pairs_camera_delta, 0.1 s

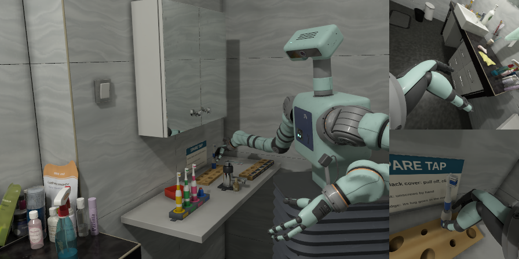R 122 173 2060, -53 85 -1, -29 -18 94, 21, tips 13 16 104, 13 63 105, 6 36 62. L 200 204 831, -65 25 72, 48 -60 64, 81, tips 13 10 103, 18 -89 104, 3 -89 105. Base. Camera 1401, -3 -98 -19

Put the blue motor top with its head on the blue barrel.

R: position x=-8 y=+12 z=+0 rotation rx=+0.1 ry=+0.1 rz=+0.0 thumb thumb_x=+0 thumb_y=+0 thumb_z=+0 index index_x=+0 index_y=+0 index_z=+0 middle middle_x=+0 middle_y=+0 middle_z=+0 | L: position x=+0 y=+0 z=+0 rotation rx=+0.1 ry=+0.0 rz=+0.0 | base forward=+0 left=+0 turn_left=+0.0
